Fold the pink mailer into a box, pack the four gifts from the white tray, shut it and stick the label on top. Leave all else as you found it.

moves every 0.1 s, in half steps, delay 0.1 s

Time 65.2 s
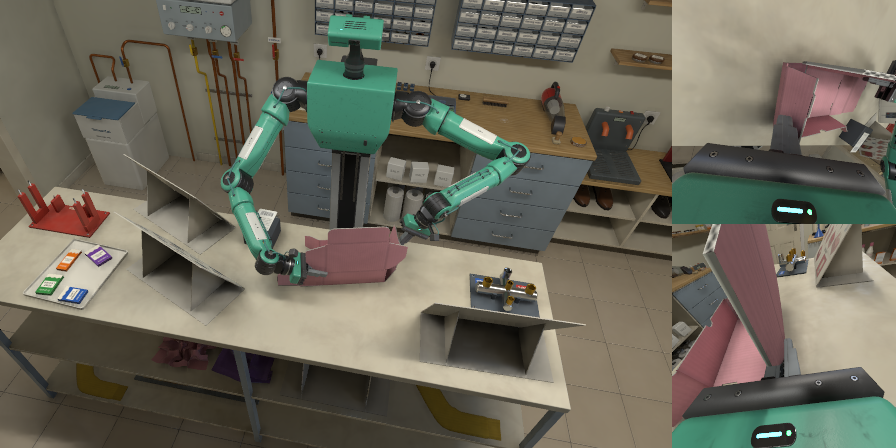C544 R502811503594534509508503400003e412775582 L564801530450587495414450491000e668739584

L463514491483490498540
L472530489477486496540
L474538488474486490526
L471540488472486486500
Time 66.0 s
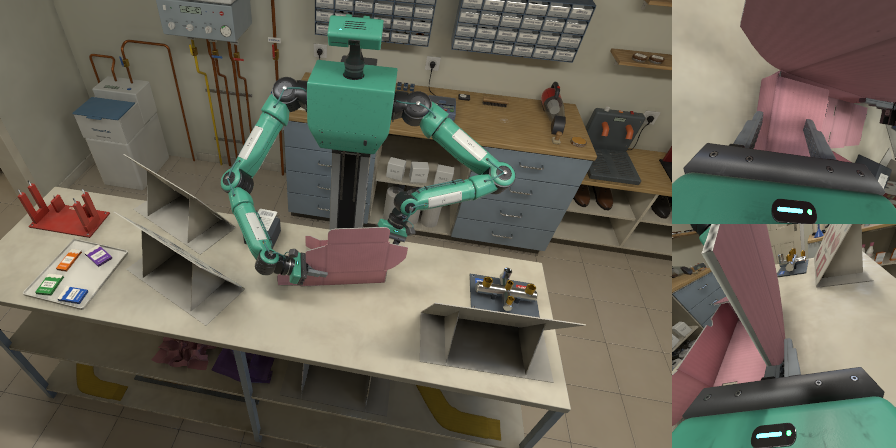C544 R502811503594534509508503400003e412776582 L549811525467586462408461492060e655754573

hold
hold
hold
R502510504
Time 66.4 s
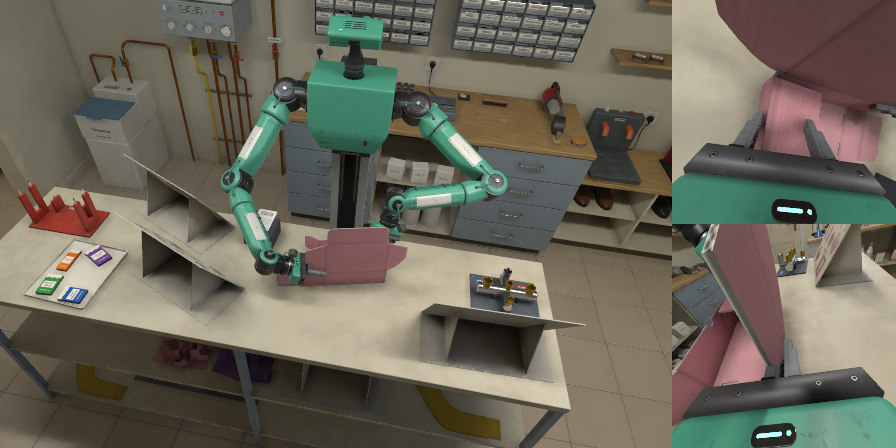C544 R502811503594534509508503400003e412776582 L547812524477586455405470490061e650758569

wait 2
L491514498500502484500
L491524498502502467500
L491530498503500460500
L494532500503500463497
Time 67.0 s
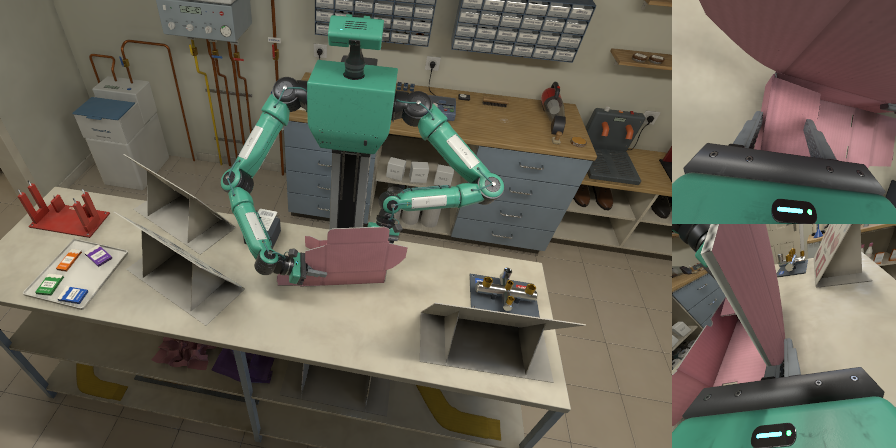C544 R502811503594534509508503400003e412776582 L547814524488589456402482490061e644760565

L502532501503502479500
L509528502
L514526502502502501487e512498508
L520518504502500501474
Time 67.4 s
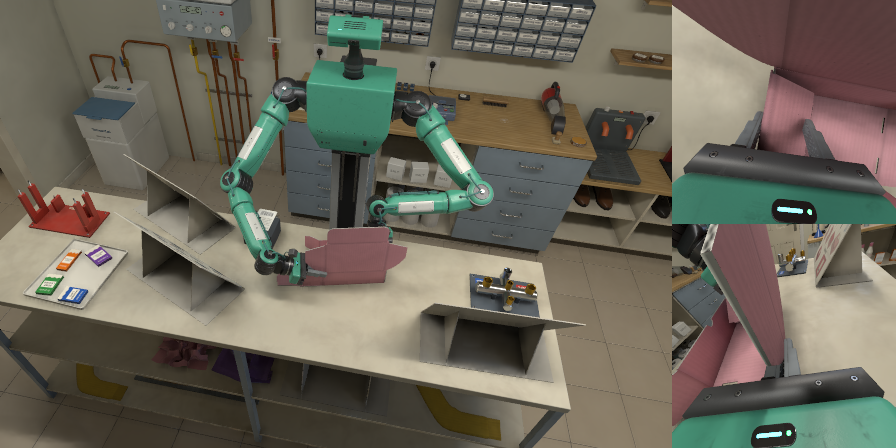C544 R502811503594534509508503400003e412776582 L548820524505590457400500490050e638763561

L519512503
L514510502502500501490
L521504503503500500488
L523502504501500498490
